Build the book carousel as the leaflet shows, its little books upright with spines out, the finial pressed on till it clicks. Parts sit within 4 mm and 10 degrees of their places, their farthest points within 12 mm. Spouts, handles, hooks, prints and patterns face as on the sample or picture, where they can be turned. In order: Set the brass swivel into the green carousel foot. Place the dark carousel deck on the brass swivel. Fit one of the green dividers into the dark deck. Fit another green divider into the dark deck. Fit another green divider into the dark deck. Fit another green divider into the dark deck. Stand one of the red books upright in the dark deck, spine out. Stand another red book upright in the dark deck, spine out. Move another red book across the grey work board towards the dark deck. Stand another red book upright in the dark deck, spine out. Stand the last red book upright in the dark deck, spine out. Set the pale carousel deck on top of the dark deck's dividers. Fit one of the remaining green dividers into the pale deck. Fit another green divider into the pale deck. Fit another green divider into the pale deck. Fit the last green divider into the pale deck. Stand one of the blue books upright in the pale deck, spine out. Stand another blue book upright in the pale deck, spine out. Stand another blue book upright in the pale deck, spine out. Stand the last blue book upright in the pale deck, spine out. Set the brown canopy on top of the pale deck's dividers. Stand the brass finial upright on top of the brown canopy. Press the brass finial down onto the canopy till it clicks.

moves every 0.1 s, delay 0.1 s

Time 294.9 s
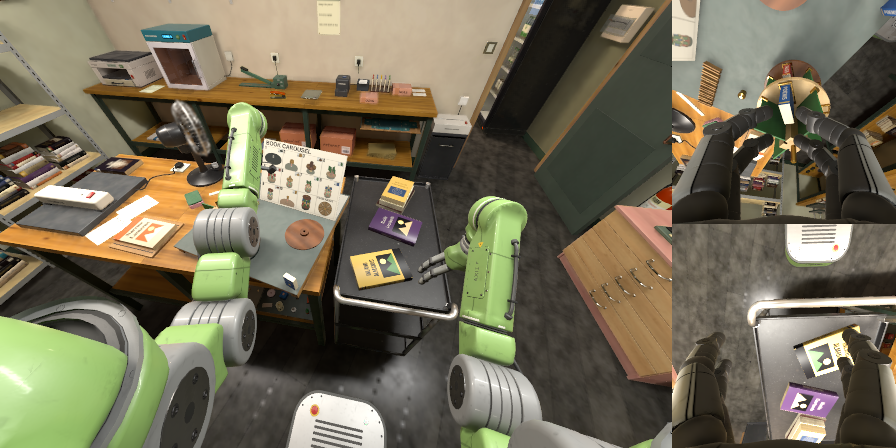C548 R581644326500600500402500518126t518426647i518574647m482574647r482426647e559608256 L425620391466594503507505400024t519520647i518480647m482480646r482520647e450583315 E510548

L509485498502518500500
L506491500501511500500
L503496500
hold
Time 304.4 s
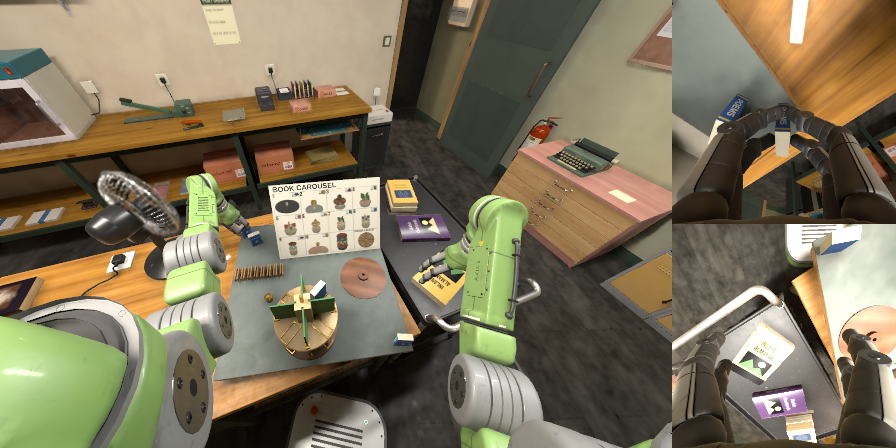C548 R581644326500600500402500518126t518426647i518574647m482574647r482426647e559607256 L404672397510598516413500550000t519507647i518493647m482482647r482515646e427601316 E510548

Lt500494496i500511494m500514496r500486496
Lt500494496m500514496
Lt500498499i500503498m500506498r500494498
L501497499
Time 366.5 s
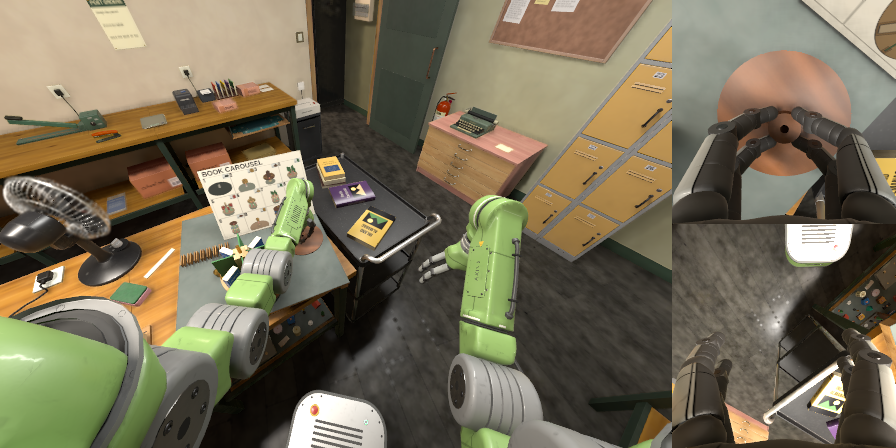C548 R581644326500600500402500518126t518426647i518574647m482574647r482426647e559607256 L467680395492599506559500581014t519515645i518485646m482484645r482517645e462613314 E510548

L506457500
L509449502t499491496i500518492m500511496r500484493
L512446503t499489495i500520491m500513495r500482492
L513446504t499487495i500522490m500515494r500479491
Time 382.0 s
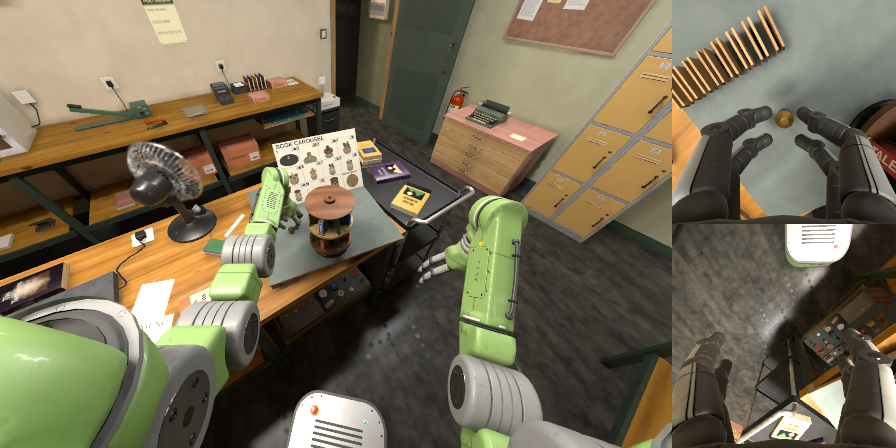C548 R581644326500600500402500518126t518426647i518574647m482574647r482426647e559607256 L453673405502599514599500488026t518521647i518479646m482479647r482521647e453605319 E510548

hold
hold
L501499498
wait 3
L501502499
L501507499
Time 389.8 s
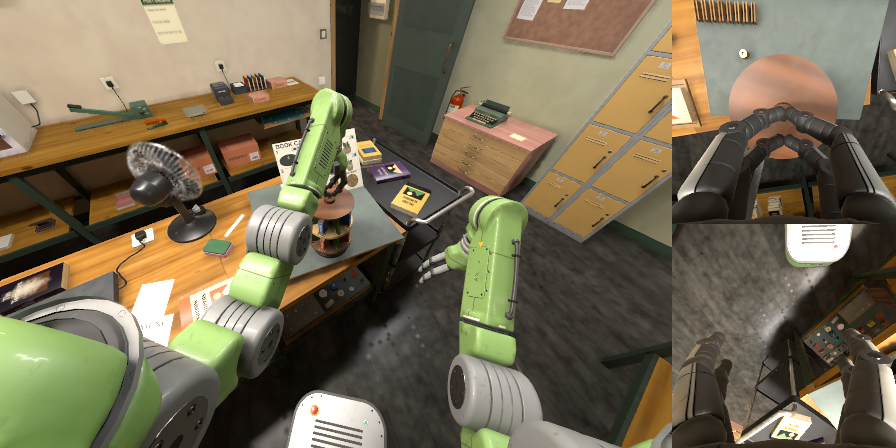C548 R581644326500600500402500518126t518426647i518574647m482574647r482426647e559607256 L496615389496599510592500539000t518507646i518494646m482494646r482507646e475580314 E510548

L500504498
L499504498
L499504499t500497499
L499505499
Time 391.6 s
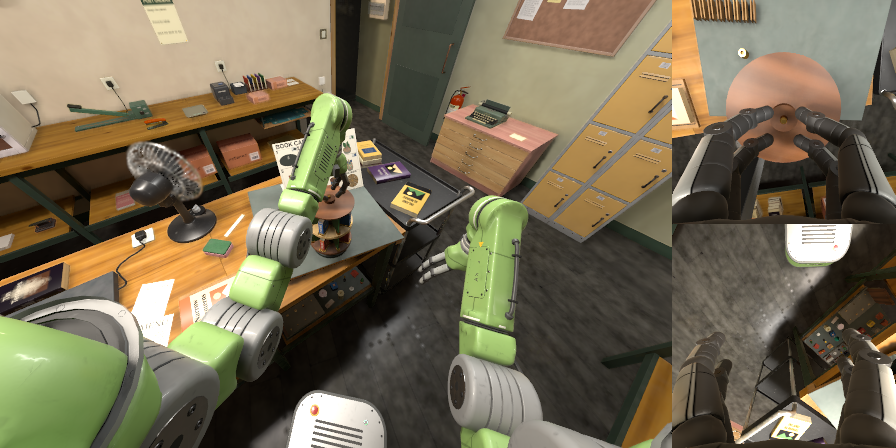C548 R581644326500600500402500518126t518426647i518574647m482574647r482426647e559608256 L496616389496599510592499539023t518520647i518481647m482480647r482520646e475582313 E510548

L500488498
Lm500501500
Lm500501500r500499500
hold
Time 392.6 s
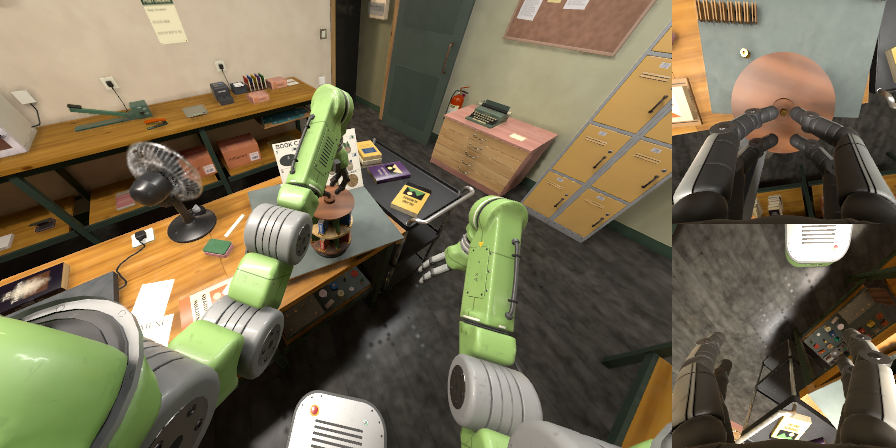C548 R581644326500600500402500518126t518426647i518574647m482574647r482426647e559608256 L497612387496599510592499539010t518513647i518487647m482487647r482514646e476578312 E510548

L501499492t500495500i500506500m500505500r500496500
L500500494t500495500i500506500m500505500r500496500
L500500496t500495500i500506500m500505500r500496500
L500501498m500505500r500496500
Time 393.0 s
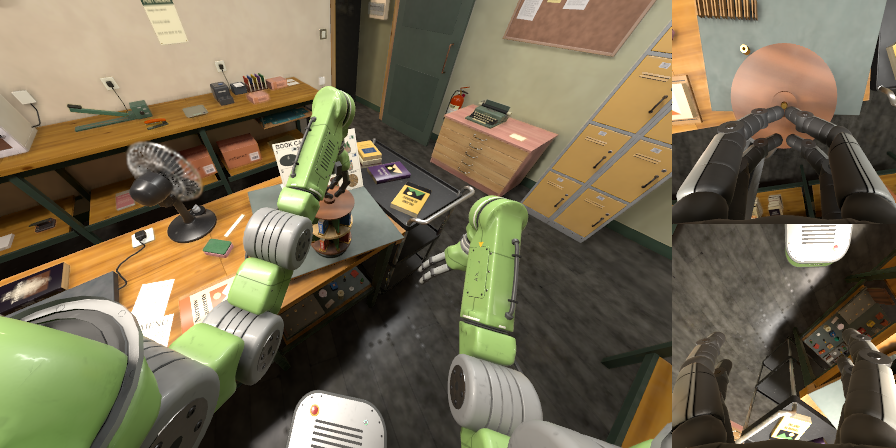C548 R581644326500600500402500518126t518426647i518574647m482574647r482426647e559608256 L498613385496599510592499539000t518507647i518493647m482493647r482510646e476579311 E510548

L499503499r500496500
L499504499r500495501
L499504498t500495498i500508497m500506498r500496498
L499504498m500506497r500495498
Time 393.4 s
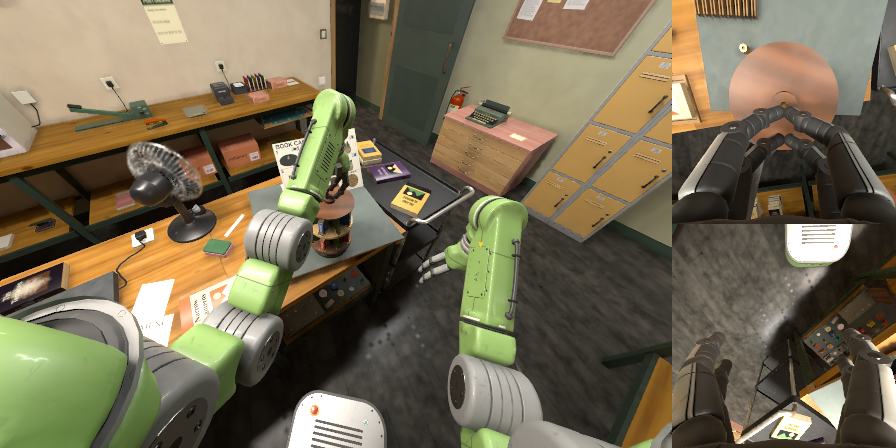C548 R581644326500600500402500518126t518426647i518574647m482574647r482426647e559607256 L498614385496599510592500539000t518506647i518493648m482494648r482507648e476580311 E510548

L499504498i500507497r500497497
L499503499t500495498r500496498
L499503499i500507497m500506498r500495498
Lt500494498m500506498
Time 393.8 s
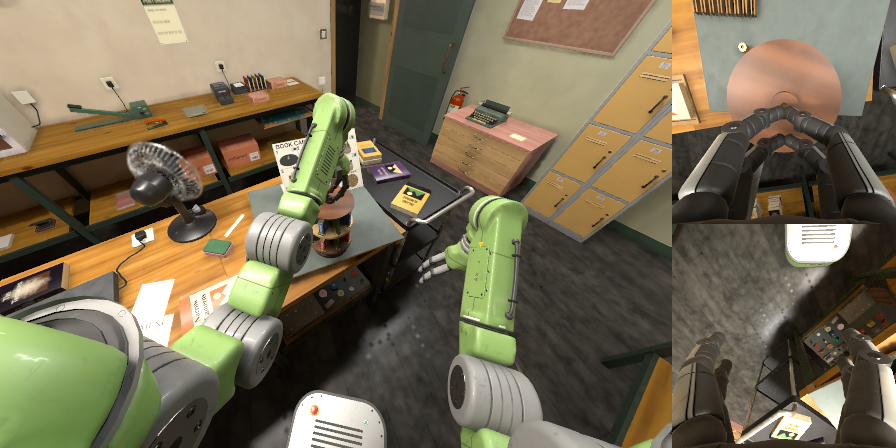C548 R581644326500600500402500518126t518426647i518574647m482574647r482426647e559608256 L498616385496599510592499539000t518506647i518494648m482495647r482508647e476582311 E510548

Lt500495498
Lt500496498i500506497m500505498r500495498
Li500505497m500504498r500496498
hold
Lt500496498i500506497m500505497r500495498
L499500498
L499505499r500495498
L500510499t500497498
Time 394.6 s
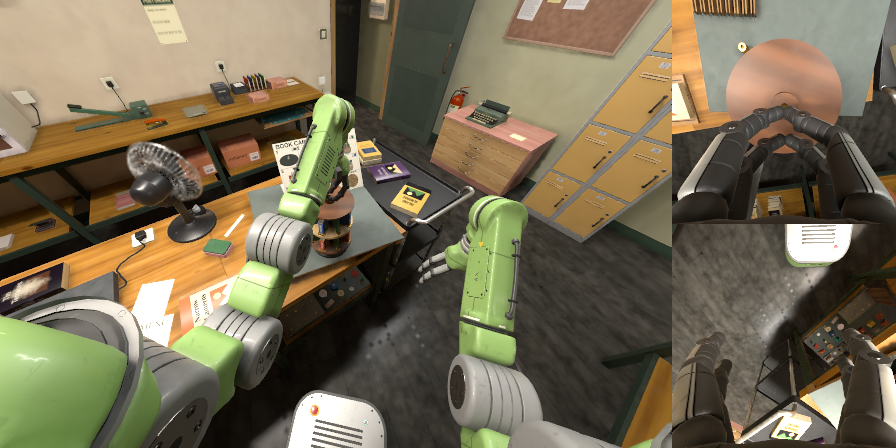C548 R581644326500600500402500518126t518426647i518574647m482574647r482426647e559608256 L498616385496599510592499539000t518505647i518493647m482496646r482508647e476582311 E510548

L500512498
L499510498
L499511498t500491496i500513495m500511495r500489495
L500512499t500486493i500520490m500518490r500482490
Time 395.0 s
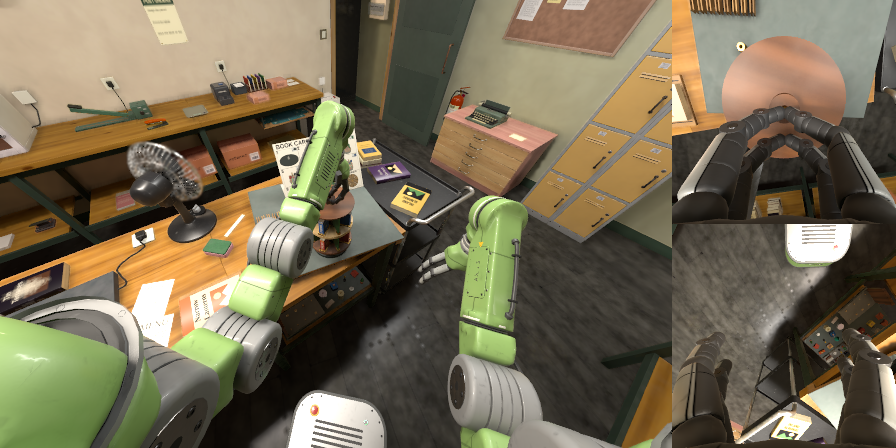C548 R581644326500600500402500518126t518426647i518574647m482574647r482426647e559608257 L498619386496599512592499539000t518506646i518494646m482496646r482508646e476585311 E510548

Lt500485493i500521489m500520489r500480490
hold
Li500522490
hold
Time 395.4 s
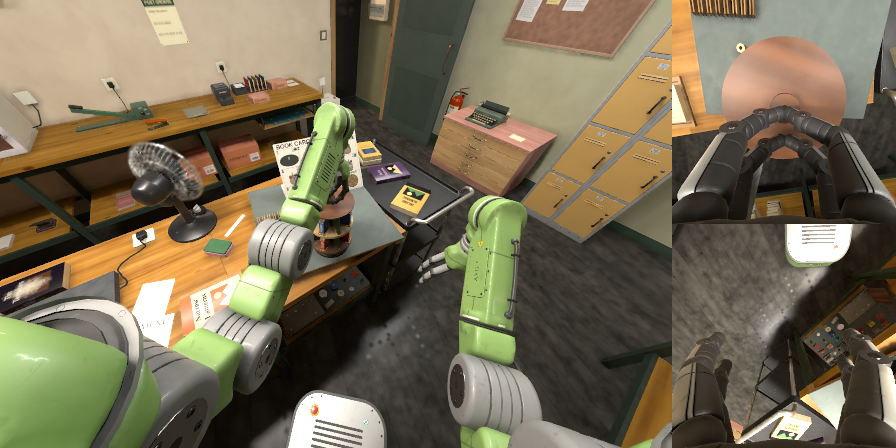C548 R581644326500600500402500518126t518426647i518574647m482574647r482426647e559608258 L498619386496599513592499539000t518505646i518494646m482496646r482507646e476586312 E510548

Lt500485494
L499513499
L499518499
L499523499t500486493i500523489
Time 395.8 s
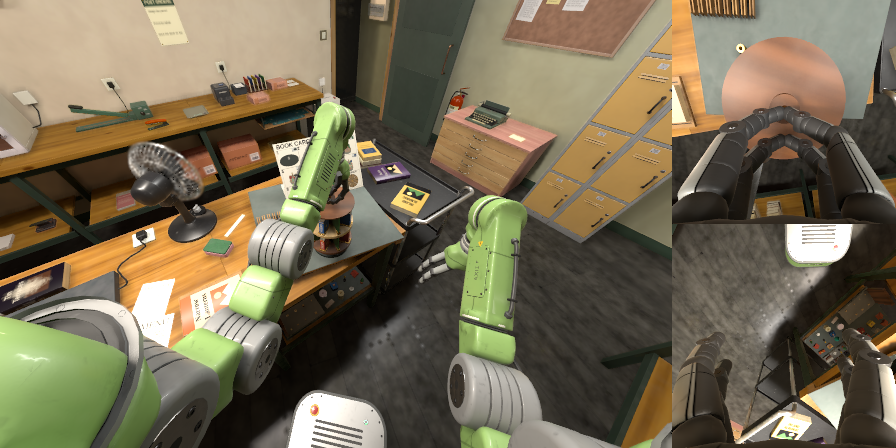C548 R581644326500600500402500518126t518426647i518574647m482574647r482426647e559608258 L498619387496599513592499539000t518504646i518494646m482496646r482507646e476586312 E510548

L499527498
L499531499
L499532500
L499533500t500488495i500521491m500517491r500484492
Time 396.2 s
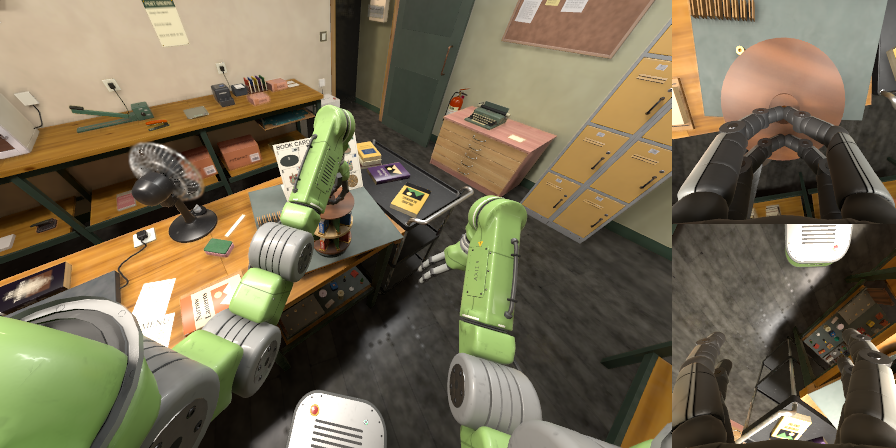C548 R581644327500600500402500518126t518426647i518574647m482574647r482426647e559608259 L498620388496599516592497539000t519504645i518494646m482496646r482507646e476588313 E510548

L499534500t500492498i500514495m500511495r500490496
Lt500494498i500512496m500508496r500492497
hold
hold
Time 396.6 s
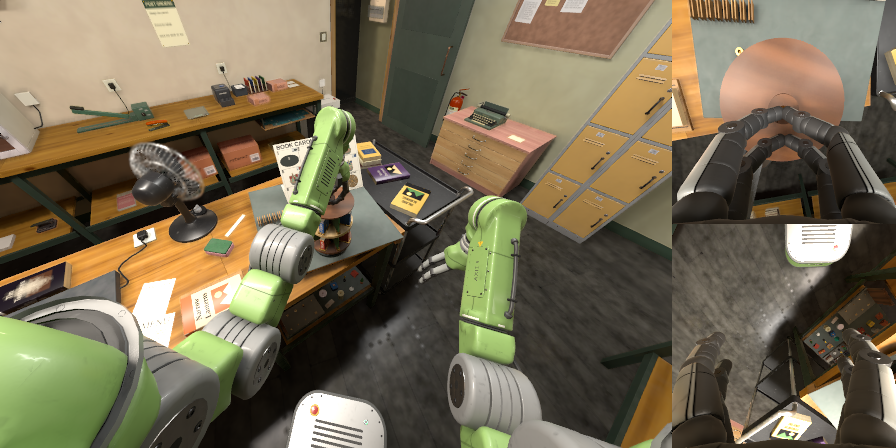C548 R581644327500600500402500518126t518426647i518574647m482574647r482426647e559608260 L498620388496598517592497539000t519503644i518492646m482496646r482507646e476589312 E510548

L499508500t499496500i500510497m500507497r500494497
L499487499t500499500i500504499m500502499r500498499
L498482501495499499500t500500499i500499500m500499500r500501500
L496482500498497499500t500506499i500494500m500492500r500505500
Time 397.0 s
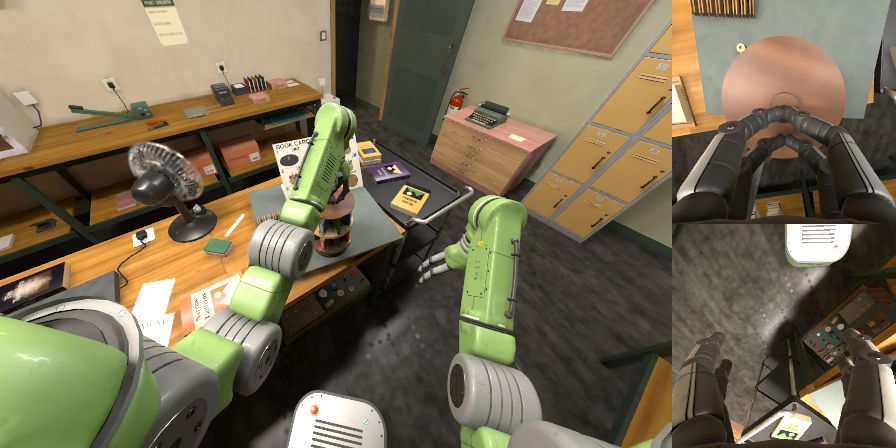C548 R581644326500600500402500518126t518426647i518574647m482574647r482426647e559608258 L498618386496599512592499539000t519505646i518493647m482496646r482508646e476584311 E510548

L488489499499493499500t500512501i500489500m500487500r500510500
L477493502500487499500t499517501i500485500m500483500r500515500
L464500508500477497500t499515501i500486500m500484500r500514500
L455505514501470496500
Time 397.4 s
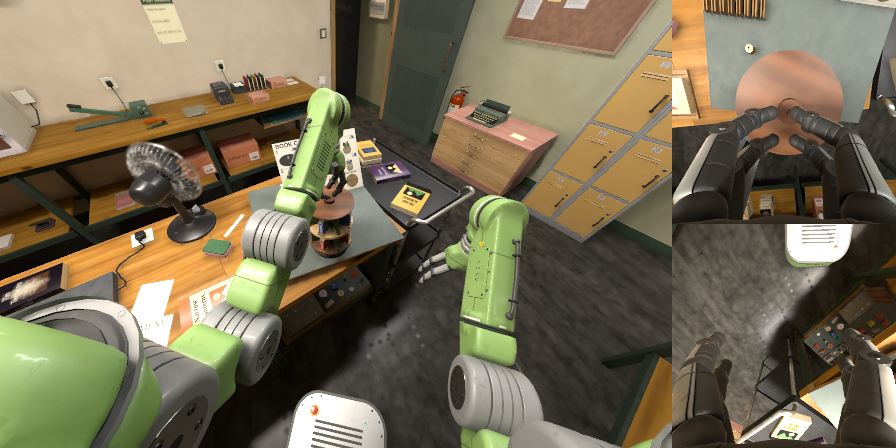C548 R580644326500600500402500518126t518426647i518574647m482574647r482426647e558607256 L491614387496599510585499553022t519519646i518481647m482482646r482519646e471581313 E510548

L453511517502466495500t500505500e477508510
L455515516502464494500
L459520513501463494500
L463524510501463493500
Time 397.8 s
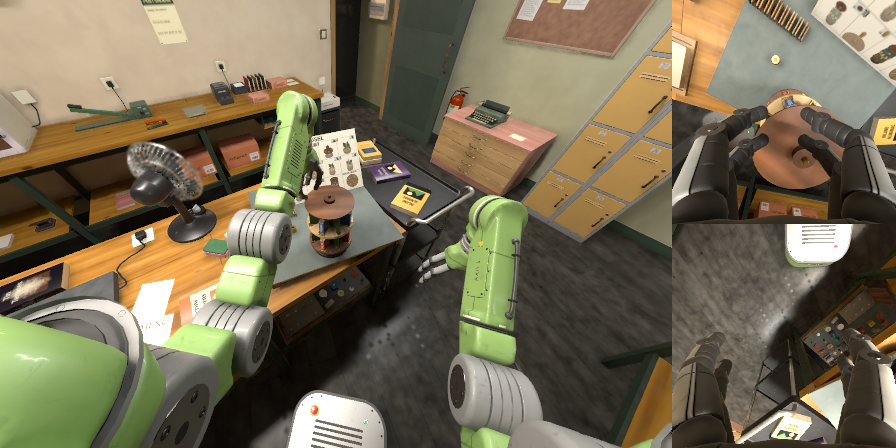C548 R581644326500600500402500518126t518426647i518574647m482574647r482426647e559607256 L473619394499600510548492587036t518526646i518474647m482474646r482526646e462586317 E510548

L468528508501464493500
L472531507500464493500
L478536506500463493500
L483540505500463492500
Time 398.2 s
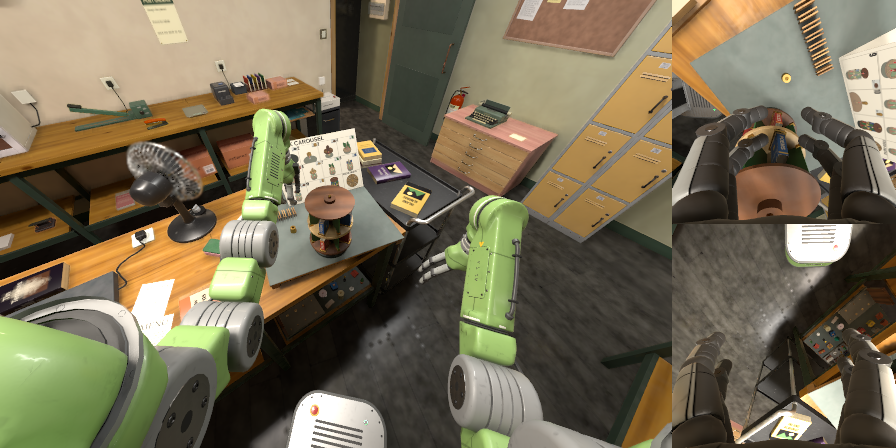C548 R581644326500600500402500518126t518426647i518574647m482574647r482426647e559607256 L460631399504599510495490599036t518526646i518474647m482474646r482526646e455598320 E510548

L487544504500463493500
L490545503499463493500
L494547501498463494500
L495547499498464495500
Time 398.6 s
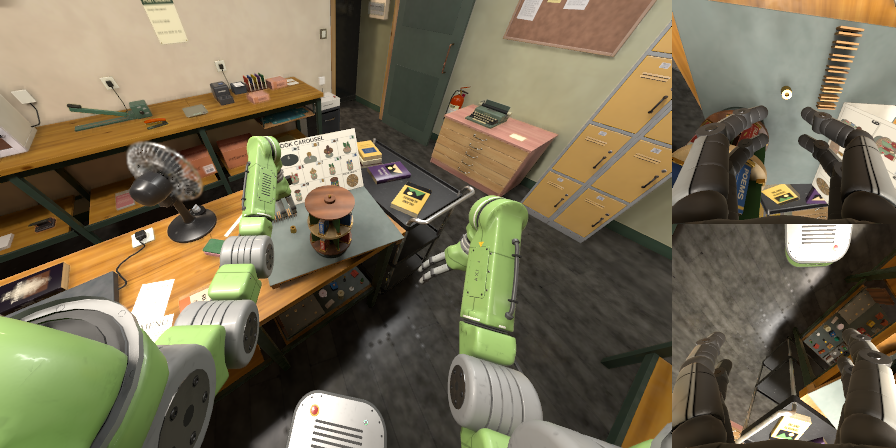C548 R581644325500600500402500518126t518426647i518574647m482574647r482426647e559607256 L455651401508599512444495582036t518526646i518474647m482474646r482526646e452609318 E510548

L497544499498469496500
L499539499499475497500
L500528499501483499500
L500519498501489500500
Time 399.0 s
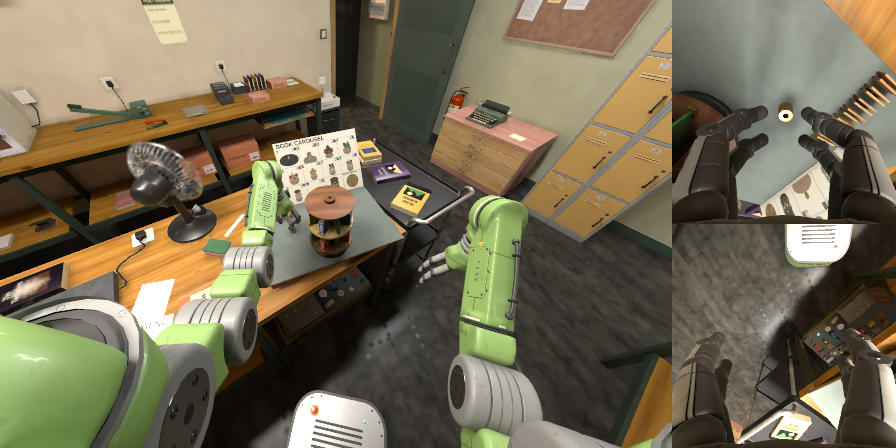C548 R581644326500600500402500518126t518426647i518574647m482574647r482426647e559607256 L453667401509599512417500555036t518526646i518474647m482474646r482526646e451614317 E510548

L500511498
L500508498500498500500
L500504499
hold
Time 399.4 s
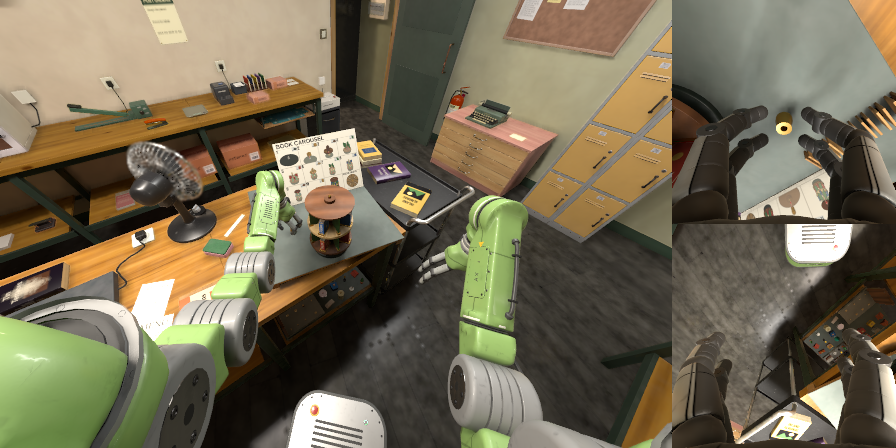C548 R581644326500600500402500518126t518426647i518574647m482574647r482426647e559607256 L453674401507599513411500546036t518526646i518474647m482474646r482526646e452616315 E510548

hold
L500499498
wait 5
L501499499
hold
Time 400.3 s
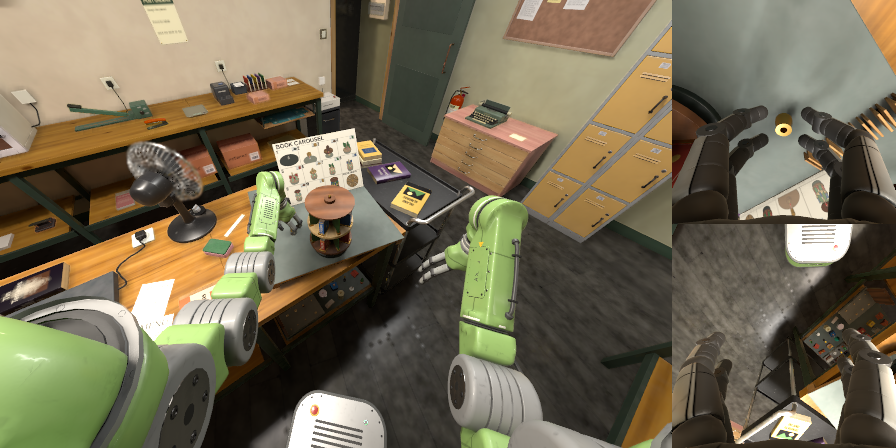C548 R581644326500600500402500518126t518426647i518574647m482574647r482426647e559607256 L453674401507599514411500546036t518526646i518474647m482474646r482526646e452616315 E510548

hold
hold
L500504499501500500500
L500509499
L501510499
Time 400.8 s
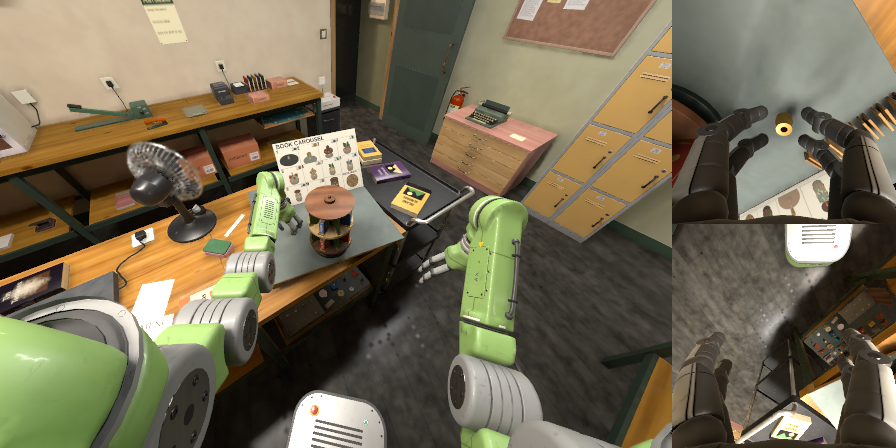C548 R581644326500600500402500518126t518426647i518574647m482574647r482426647e559607256 L453675401507599514411500546036t518526646i518474647m482474646r482526646e452617315 E510548

L500508499500501500500
L500508499
L500507498
L500507498
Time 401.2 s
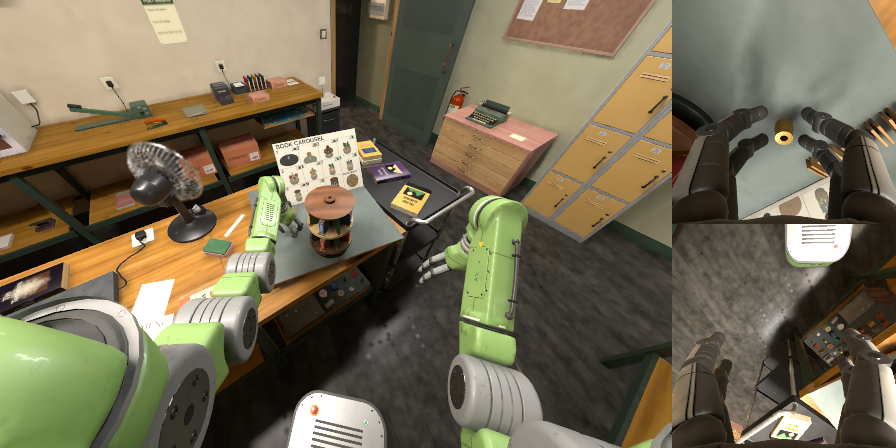C548 R581644326500600500402500518126t518426647i518574647m482574647r482426647e559607256 L454679402507599514412500547036t518526646i518474647m482474646r482526646e452617315 E510548

L500506498
L500503499
hold
hold
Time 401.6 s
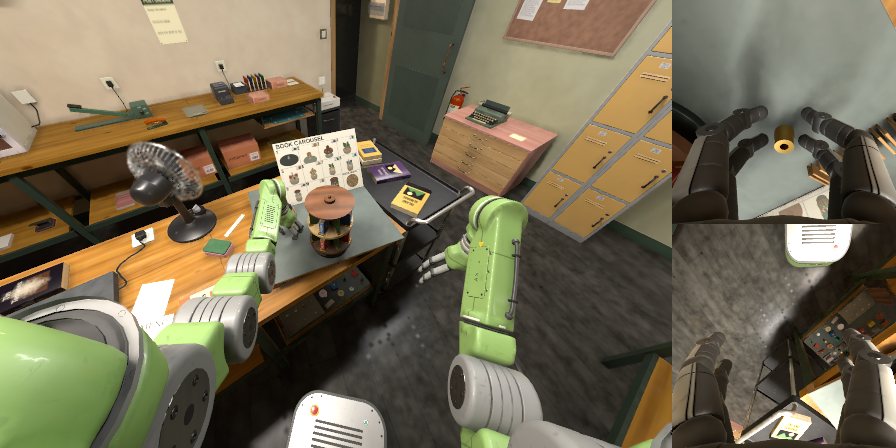C548 R581644326500600500402500518126t518426647i518574647m482574647r482426647e559608256 L454682402507599514412500547036t518526646i518474647m482474646r482526646e452617315 E510548

L500499498
Lt500498500i500503500m500502500r500498500
Lt500493500i500505500m500508500r500492500
Lt500490500i500505500m500510500r500490500
